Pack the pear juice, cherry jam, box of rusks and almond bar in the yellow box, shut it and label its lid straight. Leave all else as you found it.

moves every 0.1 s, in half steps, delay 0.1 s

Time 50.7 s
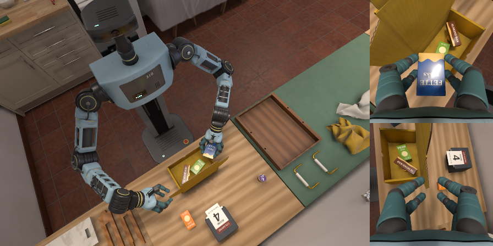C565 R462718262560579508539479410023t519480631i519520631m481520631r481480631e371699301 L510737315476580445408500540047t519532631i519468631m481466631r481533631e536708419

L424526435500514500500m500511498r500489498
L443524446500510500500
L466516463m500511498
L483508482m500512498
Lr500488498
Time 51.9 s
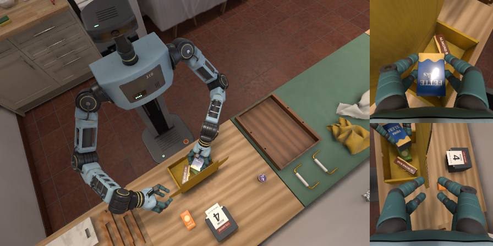C565 R462718262560579508539479410023t519480631i519520631m481520631r481480631e371699302 L498743303472580447411500546047t519532631i519468631m481466631r481533631e529713407

L499564504r500486498
L499554502m500514498
L499542502
L500530502m500515498
L499524502t500506500i500493500m500509499r500492499
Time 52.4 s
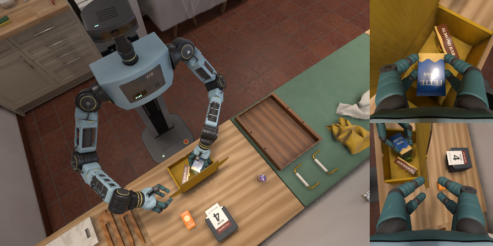C565 R462718262560579508539479410023t519480631i519520631m481520631r481480631e371699302 L498755304472580447411500546047t519532631i519468631m481467631r481533631e527715408

L500516502t500510500i500490500m500503500r500497500
Lm500502500r500498500
Li500494500m500500499r500500499
Lm500499500r500501500
Lm500498500r500502500
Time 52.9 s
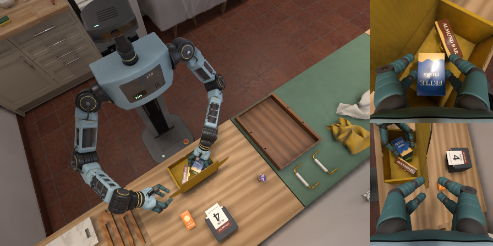C565 R462718262560579508539479410023t519480631i519520631m481520631r481480631e371699302 L498758304472580447411500546067t519542631i519458631m481464631r481536631e526716409

Lm500497500r500503500
Lm500496500r500504500
Lm500495500r500505500
Lm500495500r500505500
hold
Lr500502500
hold
